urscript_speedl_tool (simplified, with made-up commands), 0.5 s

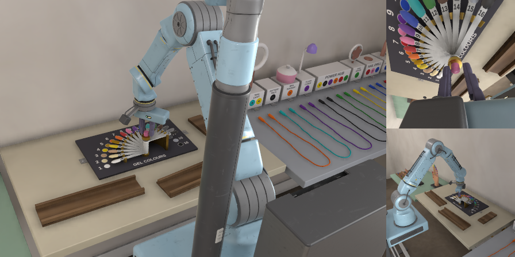R -94 773 1122, 0 100 1, 93 0 -36, 22. Base. Camera 1679, 5 56 83, 100 -8 0

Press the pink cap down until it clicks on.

speedl(in_tool([0.000, 0.023, -0.027, 0.00, 0.00, 0.00]), a=5)
rq_move(177)
set_base([0.000, 0.000, 0.000])
